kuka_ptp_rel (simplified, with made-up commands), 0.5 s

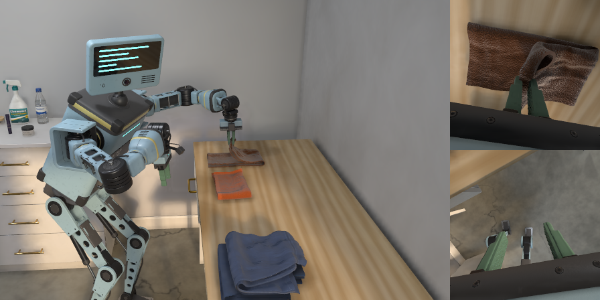R joints 118 43 -77 132 92 -98 80, 383 -152 962, 10 3 -99, 15 -99 -1, 59. L joints 119 65 -86 96 -92 93 -39, 520 415 926, 4 2 -100, 94 34 4, 10. Torso joints 379. Base. Camera 1009 -1676 1772, -22 90 -38, 97 25 1

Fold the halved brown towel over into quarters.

R: PTP_REL {A1 -0.06, A2 -0.19, A3 -0.10, A4 -0.39, A5 -0.09, A6 0.00, A7 -0.21}
L: PTP_REL {A1 -0.11, A2 -0.22, A3 -0.06, A4 -0.50, A5 -0.01, A6 -0.09, A7 -0.28}
L: GRIP(5.3)
SET_base({forward -61.2, left -23.3, turn_left 0.00})
